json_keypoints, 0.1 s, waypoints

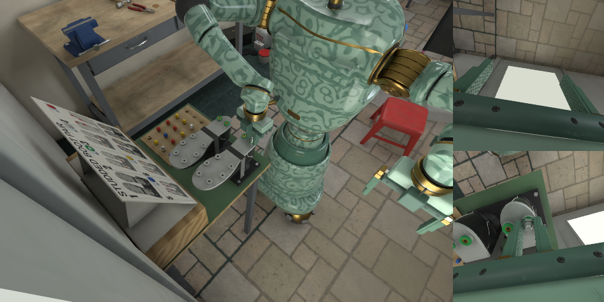R 391 -1 151, 0 0 -100, 4 100 0, 18. L 407 412 307, 0 0 -100, 0 100 0, 110. Base. Camera 804 332 830, -38 -43 -82, -73 69 -2
{"right": {"points": [390.7, -1.2, 270.6, 389.9, -20.5, 150.6, 391.3, 17.8, 150.6]}, "left": {"points": [407.2, 411.5, 426.9, 407.1, 476.6, 306.9, 407.2, 346.6, 306.8]}, "base": [0.0, 0.0, 0.000]}

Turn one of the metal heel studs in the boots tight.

{"right": {"points": [390.7, -1.3, 272.6, 389.7, -25.5, 152.6, 391.6, 22.8, 152.6]}, "left": {"points": [406.6, 411.5, 426.9, 406.6, 476.6, 307.0, 406.7, 346.6, 306.9]}, "base": [-0.1, 0.3, 0.000]}
